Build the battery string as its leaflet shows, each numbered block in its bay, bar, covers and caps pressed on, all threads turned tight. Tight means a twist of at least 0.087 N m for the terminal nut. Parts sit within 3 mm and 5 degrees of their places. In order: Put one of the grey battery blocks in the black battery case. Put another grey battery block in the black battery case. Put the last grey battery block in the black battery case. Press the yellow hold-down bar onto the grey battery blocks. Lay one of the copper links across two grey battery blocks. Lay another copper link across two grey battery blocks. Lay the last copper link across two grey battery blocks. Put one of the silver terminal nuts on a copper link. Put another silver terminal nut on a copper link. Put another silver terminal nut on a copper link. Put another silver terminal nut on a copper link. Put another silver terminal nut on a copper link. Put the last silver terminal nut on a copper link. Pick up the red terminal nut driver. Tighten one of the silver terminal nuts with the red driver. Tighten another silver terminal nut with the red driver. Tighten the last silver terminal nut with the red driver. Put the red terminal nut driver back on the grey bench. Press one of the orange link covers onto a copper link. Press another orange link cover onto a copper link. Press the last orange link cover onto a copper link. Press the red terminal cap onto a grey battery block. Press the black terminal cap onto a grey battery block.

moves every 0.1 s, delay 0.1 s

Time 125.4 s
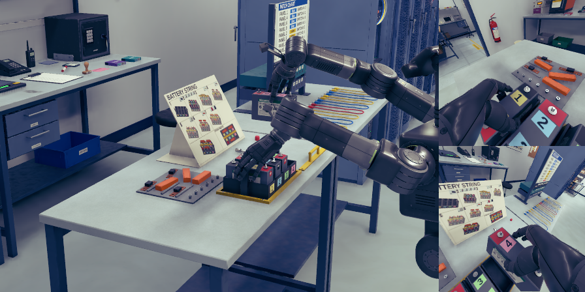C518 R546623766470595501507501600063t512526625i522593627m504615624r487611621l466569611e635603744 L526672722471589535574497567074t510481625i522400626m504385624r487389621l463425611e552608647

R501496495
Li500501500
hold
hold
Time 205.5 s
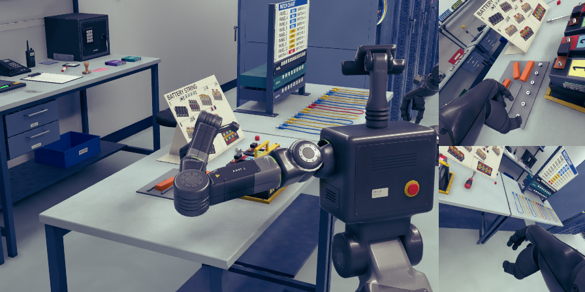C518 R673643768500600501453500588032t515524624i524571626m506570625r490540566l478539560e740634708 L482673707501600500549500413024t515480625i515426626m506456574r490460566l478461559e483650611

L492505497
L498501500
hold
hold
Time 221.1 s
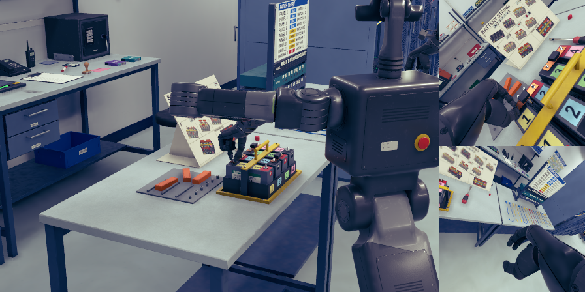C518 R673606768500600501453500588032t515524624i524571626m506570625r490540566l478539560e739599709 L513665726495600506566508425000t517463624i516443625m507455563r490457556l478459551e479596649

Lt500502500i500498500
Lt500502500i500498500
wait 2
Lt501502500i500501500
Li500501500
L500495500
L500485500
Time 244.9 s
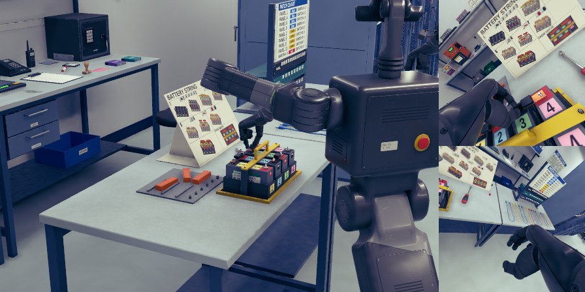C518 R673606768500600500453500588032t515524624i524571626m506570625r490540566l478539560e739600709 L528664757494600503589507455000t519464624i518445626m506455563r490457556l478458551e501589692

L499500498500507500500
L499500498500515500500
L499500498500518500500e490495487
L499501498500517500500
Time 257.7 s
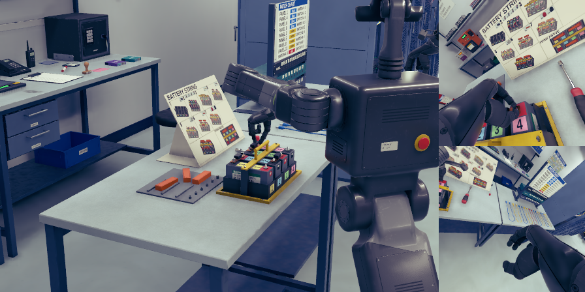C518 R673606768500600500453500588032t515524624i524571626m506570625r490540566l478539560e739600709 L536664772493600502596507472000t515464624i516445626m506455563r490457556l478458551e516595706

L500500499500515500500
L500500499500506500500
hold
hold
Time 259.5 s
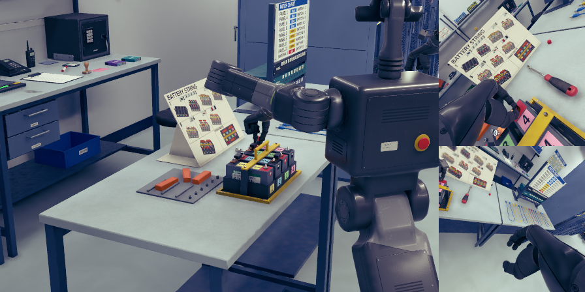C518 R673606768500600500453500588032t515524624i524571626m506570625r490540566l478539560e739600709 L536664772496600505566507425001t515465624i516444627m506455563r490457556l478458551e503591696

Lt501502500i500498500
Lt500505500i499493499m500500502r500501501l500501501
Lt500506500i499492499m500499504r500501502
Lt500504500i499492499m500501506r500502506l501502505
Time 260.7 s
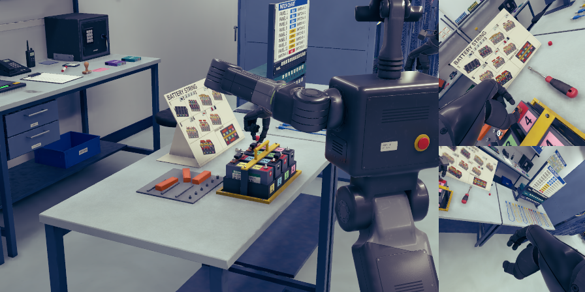C518 R673606768500600500453500588032t515524624i524571626m506570625r490540566l478539560e739600709 L536660772496600505566507425007t515469624i515437625m507457574r490460565l478461559e503589695

L466488473500503500500e474489466
L457499465500504500500
L453508462500504500500
L453515462500504500500
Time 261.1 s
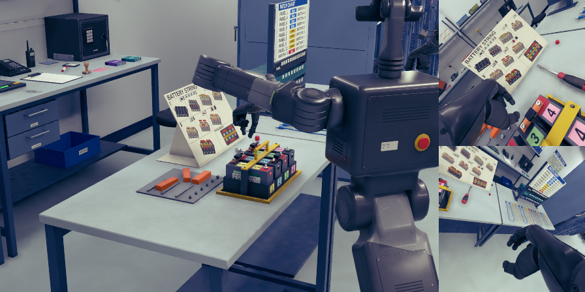C518 R673606768500600500453500588032t515524624i524571626m506570625r490540566l478539560e739599709 L523655762495600506563507423007t515469624i515437625m507456574r490460566l478461559e492585681

L458525466500504500500e478515455
L463534470500503500500e484516462
L468539474500503500500e489517470
L472541477
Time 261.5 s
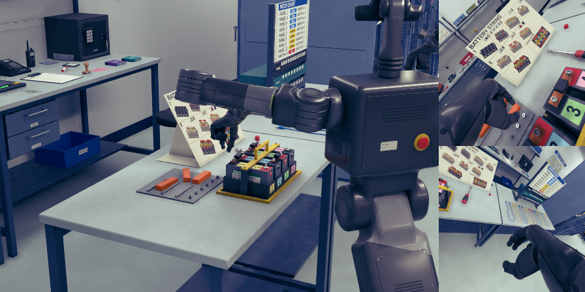C518 R673606768500600500453500588032t515524624i524571626m506570625r490540566l478539560e739599709 L505665748496600506559507419007t515469624i515437625m507456574r490460566l478461559e482591662

L477533482500502500500
L485523487
L492510493
hold
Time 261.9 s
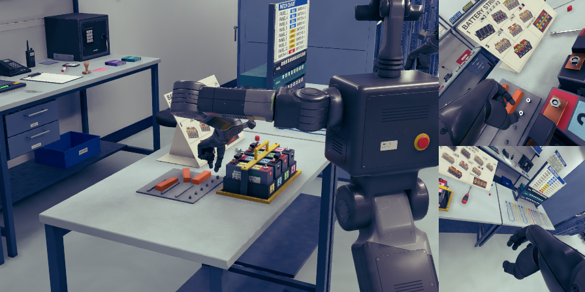C518 R673606768500600500453500588032t515524624i524571626m506570625r490540566l478539560e739599709 L496679740496600506556507418007t515469624i515437625m507456574r490460566l478461559e480597653

hold
hold
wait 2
L500499501
L500499502
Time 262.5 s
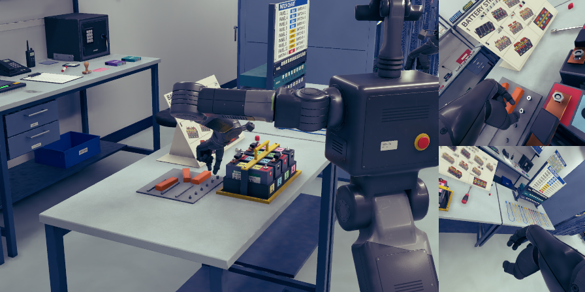C518 R673606768500600500453500588032t515524624i524571626m506570625r490540566l478539560e739599709 L495680740496600506556507418007t515469624i515437625m507456574r490460566l478461559e479598653

hold
hold
hold
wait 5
L500506499t500502500i500498500
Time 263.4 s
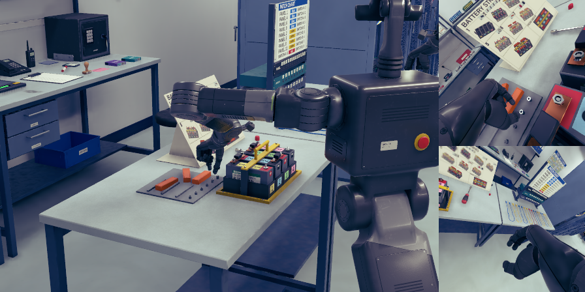C518 R673606768500600500453500588032t515524624i524571626m506570625r490540566l478539560e739599709 L495680740496600506556507418007t515469624i515437625m507456574r490460566l478461559e480598653

L500512498
L500515498
L499513499501500499500e500511499
L500512500
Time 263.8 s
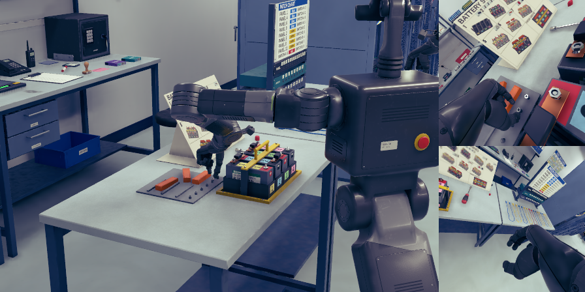C518 R673606768500600500453500588032t515524624i524571626m506570625r490540566l478539560e739599709 L495684740496600506556507418010t515471624i515436625m507456575r490460566l478461559e480600654

L499510499
L500505500
hold
hold
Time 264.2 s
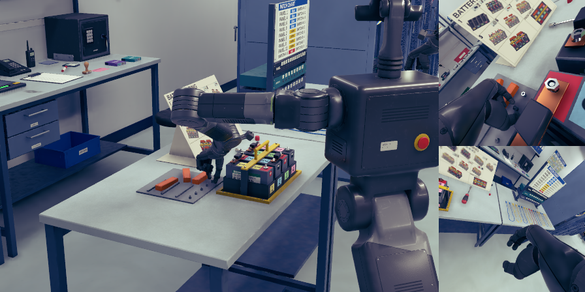C518 R673606768500600500453500588032t515524624i524571626m506570625r490540566l478539560e739599709 L495688740497600506556507418010t515471624i515436625m507456575r490460566l478461559e480603654

hold
Lt500495500i500505500
hold
Lt500495500i500505500
Lt500495500i500505500
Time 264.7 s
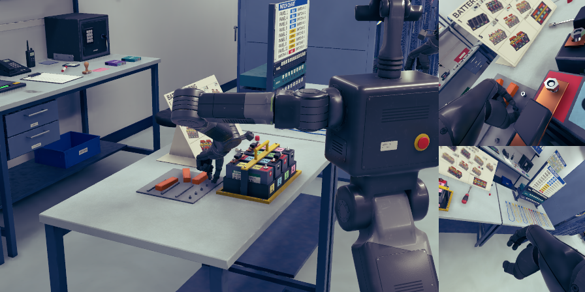C518 R673606768500600500453500588032t515524624i524571626m506570625r490540566l478539560e739599709 L495688740497600506556507418004t515467624i516440625m507456575r490460566l478461559e480603655

Lt500496500i500505500
Lt500495500i501506500
Lt501496498i501505498m500500499
Lt501489496i502511495m500500497r500500498l501500498
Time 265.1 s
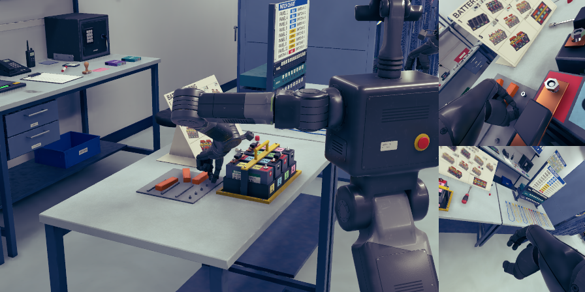C518 R673606768500600500453500588032t515524624i524571626m506570625r490540566l478539560e739599709 L495688740497600506556507418000t515464625i516443627m507456575r490460566l478461559e480603655

Lt502483493i503516492r500500497
Lm500500497l501499497
Lt502483494m500500497r500500497
Lm500500497r500500497l500500498
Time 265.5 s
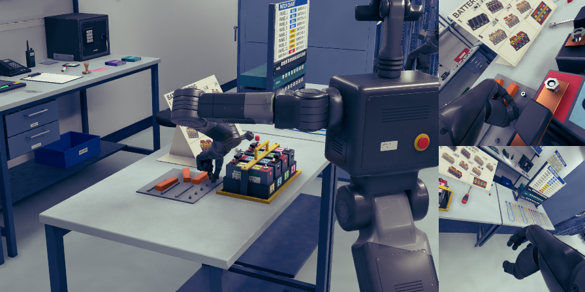C518 R673606768500600500453500588032t515524624i524571626m506570625r490540566l478539560e739599709 L495688740497600506556507418000t515463624i516444625m507456571r491460563l479460556e480603655

Lm500500497l500500498
Li503515494m500500497r500500497l500500498
hold
L500497499m500500497r499499497l500499498
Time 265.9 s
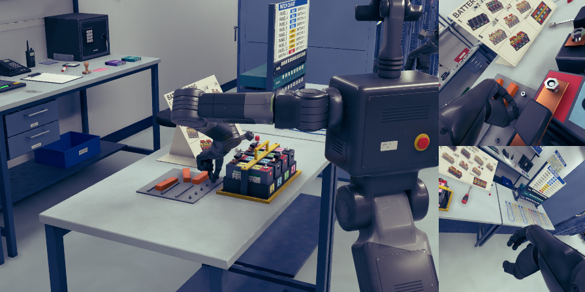C518 R673606768500600500453500588032t515524624i524571626m506570625r490540566l478539560e739599709 L495688740497600506556507418000t514463624i517444625m507456567r491460560l479460554e480603655

L500493499
L500485500t505484494m500500497l500499498
L501475500
L506464500500497500500m500499498r500499499l500499499
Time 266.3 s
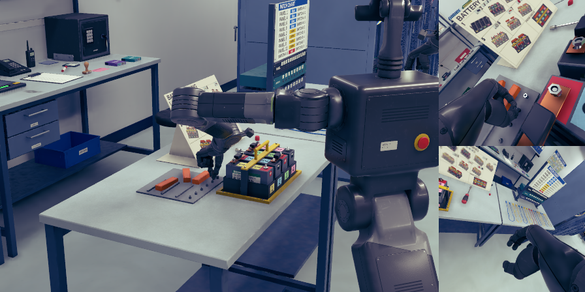C518 R673606768500600500453500588032t515524624i524571626m506570625r490540566l478539560e739599709 L495684740497600506556507418000t514463624i518444625m507456564r490459557l478459552e480602653

L515454501500493500500
L524448502500489500500e503479511
L530446503499486500500i501516494r500498499
L537451503499481501500
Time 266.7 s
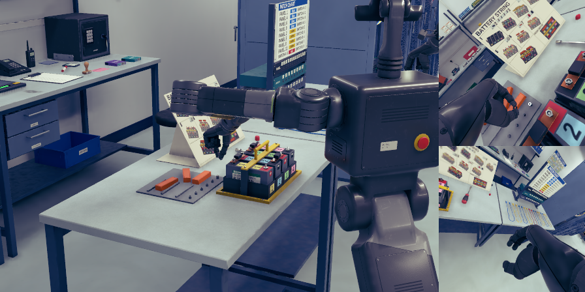C518 R673606768500600501453500588032t515524624i524571626m506570625r490540566l478539560e739599709 L502664740496600507566508425000t515463624i518444625m507455563r490458557l478458551e480596653

L549461504499476500500
L557472504499472500500e531482568
L561479505499470500500e542482573
L564486505499468500500e555476573
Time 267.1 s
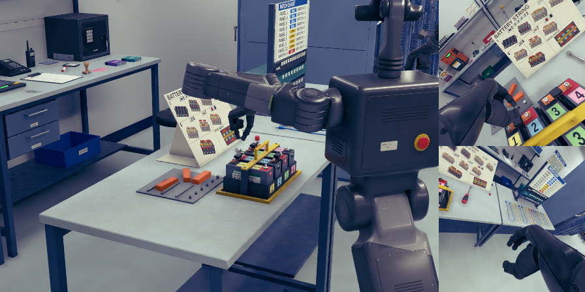C518 R673606768500600500453500588032t515524624i524571626m506570625r490540566l478539560e739599709 L522650742494600504587507452000t516463624i517443626m507455563r490457556l478458551e487588673

L565495505499468500500e568469568
L558509504499471501500e570473556
L548526503499475501500e563488544
L532533501500483500500e544506530
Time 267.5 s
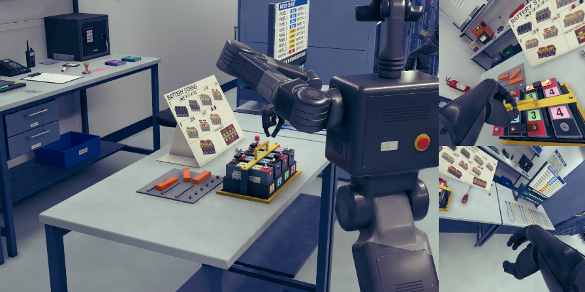C518 R673606769500600500453500588032t515524624i524571626m506570625r490540566l478539560e739599709 L548650744492600501599508493000t516463624i517443626m507455563r490457556l478458551e513577700

L516530500500491499500e522514517
L505520499500496499500
L500508499
hold
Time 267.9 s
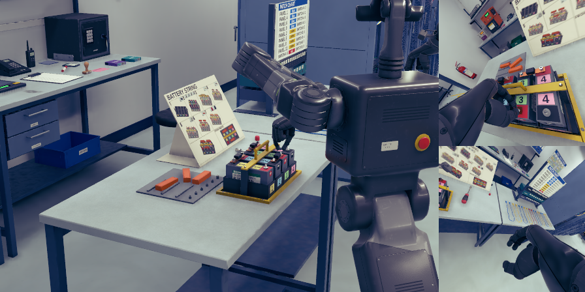C518 R673606768500600500453500588032t515524624i524571626m506570625r490540566l478539560e739599709 L554661744492600499600508506000t516463624i517443626m507455563r490457556l478458551e525581708

hold
hold
hold
hold
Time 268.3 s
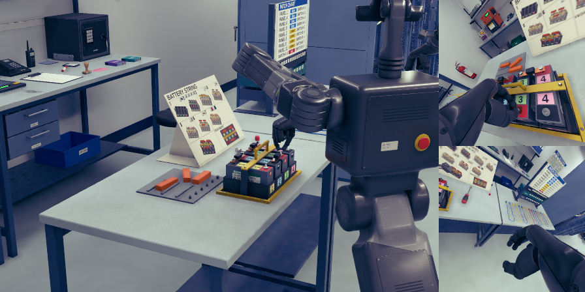C518 R673606768500600500453500588032t515524624i524571626m506570625r490540566l478539560e739599709 L555661744492600499600508506000t516463624i517443626m507455563r490457556l478458551e525581709

L498499498
hold
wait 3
Lt504485494
hold
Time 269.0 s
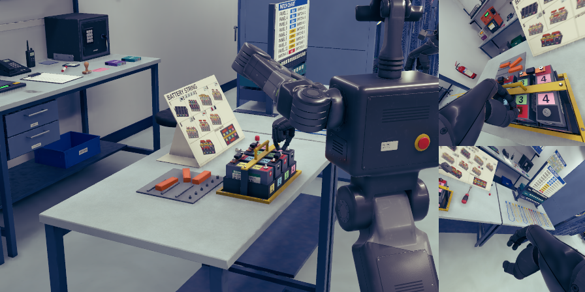C518 R673606768500600500453500588032t515524624i524571626m506570625r490540566l478539560e739599709 L554661744493600499600507506000t516463624i517443626m507455563r490457556l478458551e525581708

hold
hold
L499503498
L499506498t501485495
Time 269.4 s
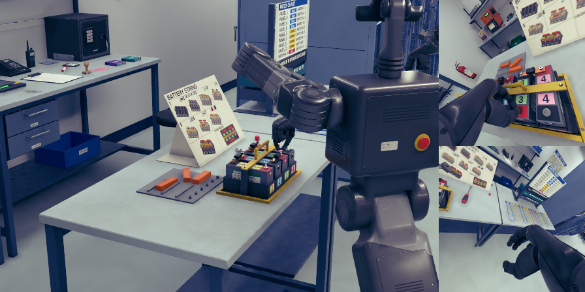C518 R673606768500600500453500588032t515524624i524571626m506570625r490540566l478539560e739599709 L554661744493600499600507506000t518463624i517443626m507455563r490457556l478458551e525581708

L499506498
L499505499
hold
hold
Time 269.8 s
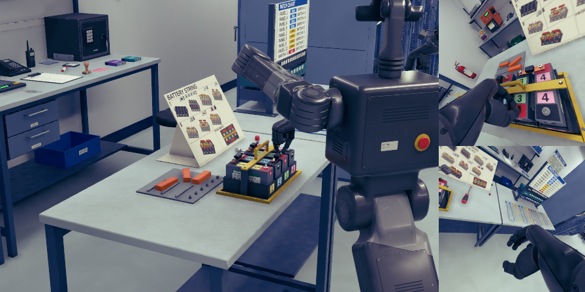C518 R673606768500600500453500588032t515524624i524571626m506570625r490540566l478539560e739599709 L554664744493600499600507506000t518463624i517443625m507455563r490457556l478458551e525582709

hold
L499500499500508499500
L499501499500516499500
L499501499500522500500
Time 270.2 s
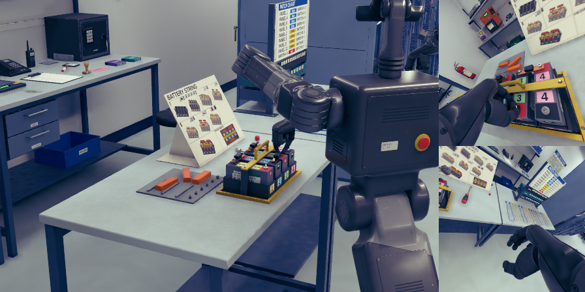C518 R673606768500600500453500588032t515524624i524571626m506570625r490540566l478539560e739599709 L554664744493600500600507502000t518463624i517444625m507455563r490457556l478458551e524582709

L499501499500524500500t501485494e493492494
L499500499500526500500
L499500499501525500500
L499500499500516500500
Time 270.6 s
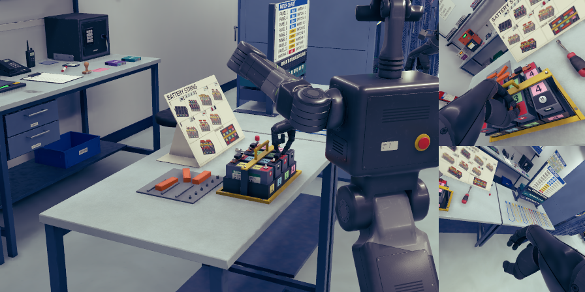C518 R673606768500600500453500588032t515524624i524571626m506570625r490540566l478539560e739599709 L554664744493600502595507468000t517463624i517444625m507455563r490457556l478458551e520579706

hold
hold
hold
L499501499501507500500
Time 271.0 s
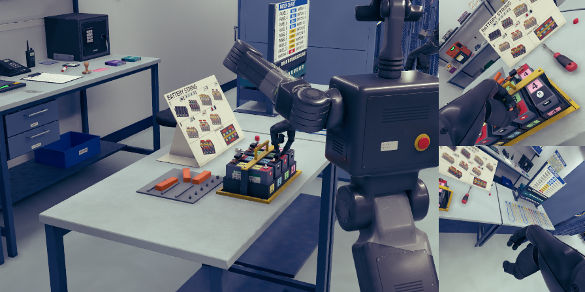C518 R673606768500600500453500588032t515524624i524571626m506570625r490540566l478539560e739599709 L554664744493600503589507455000t517463624i517444625m507455563r490457556l478458551e518578704

L499501499501515500500e494494494
L499501499500518499500
L499501499500518499500
L499501500500517500500
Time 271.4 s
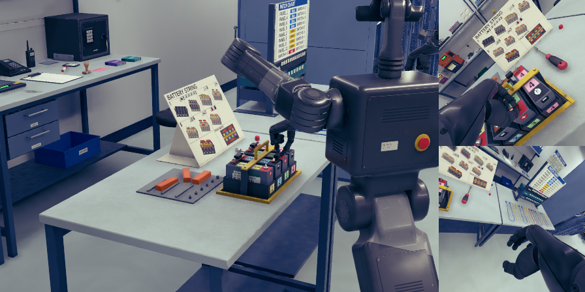C518 R673606768500600500453500588032t515524624i524571626m506570625r490540566l478539560e739599709 L554665744494600504580507441000t517463624i517444625m507455563r490457556l478458551e516576702

L499501499500516500500
L499501499500511500500
hold
Lt500485495i502517493
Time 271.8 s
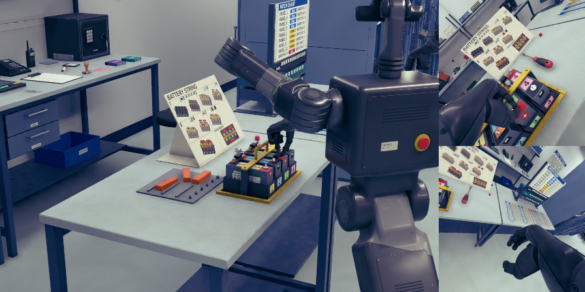C518 R673606768500600500453500588032t515524624i524571626m506570625r490540566l478539560e739599709 L554665744495600506566508425000t518463624i517443626m507455563r490457556l478458551e511575698

hold
R499497499 Lt499489496i501513495
R498487499 Lt500496499i501504499
R495478501500502500500 Lt501500500i501499500
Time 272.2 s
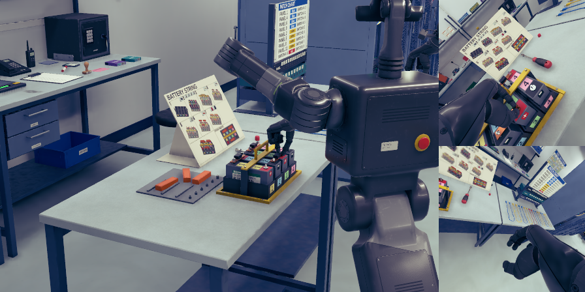C518 R673605768500600500453500588032t515524624i524571626m506570625r490540566l478539560e739599709 L554665744495600506566508425000t517463624i516443625m507455563r490457556l478458551e511575698

R482488508500508500500 Lt501501500i501498500
R467507515500516500500 L499498500t501502500i500498500
R458524520500521499500 L499487500t500503500i500498500
R455532522500522499500 L498473499t500503500i500498500e496481489
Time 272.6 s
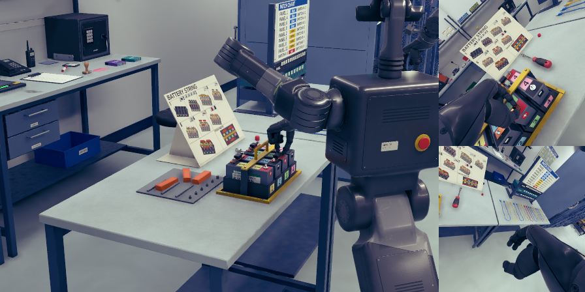C518 R664604773500600500468500595032t515524624i524571626m506570625r490540566l478539560e732601721 L554664744495600505566507425002t518465624i517441626m507455563r490457556l478458551e511575698

R454536522500523500500 L490462494500502499500i500498500m500500502r500501501l500501501e488473476
R454535521500523500500e460509534 L479459487499506499500t499501500i499498500r500500503l500500503
R453535520500524500500e456501532 L463469476498510499500t498501500m500503505r500501505l500501504
R453535520501524500500e457496528 L449483468498514499500m500501507r500503505l501503504
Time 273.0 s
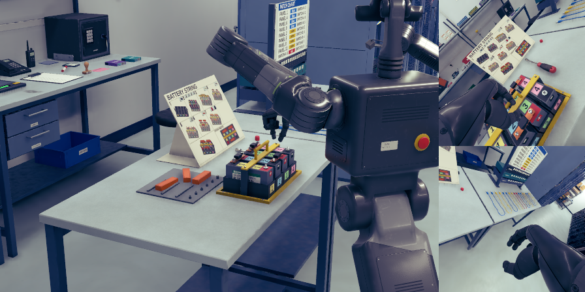C518 R646619783500600499500501600032t515524624i524571626m506570625r490540566l478539560e716606737 L548649741496600505561506421006t517467624i516438626m507455564r490457558l478459553e506566689

R453536521501523500500e455494525 L442492465498516499500m500500505r500502505l501502505
R455535521501522500500e450492523 L443494465498516499500m500500503r500501504
R456536522500523500500e446494520 L443494465498516499500m499500502
R457535522500523500500e440498517 L445495465498516499500m499500502r500500502l500500501e477558402
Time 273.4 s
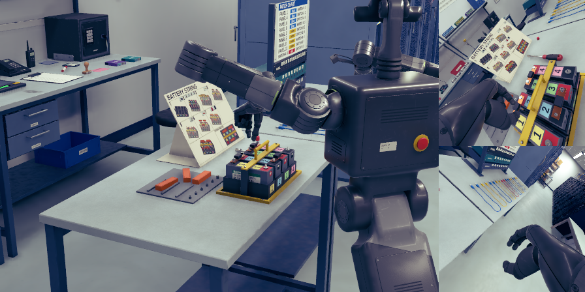C518 R626635792500600500533500594032t515524624i524571626m506570625r490540566l478539560e696603748 L525646727499600502542503409006t516468624i516438626m507457571r490460564l479461558e485570654

R459534521500522500500e439504512 L448495468499516499500m500500502l500500501e490574412
R462534520501521500500e439511507 L451498469498516499500m500500502r500500501
R470525516501517501500 L460496474498513501500m500500502e508551454
R480519511500512501500 L472496481498509501500e508528473
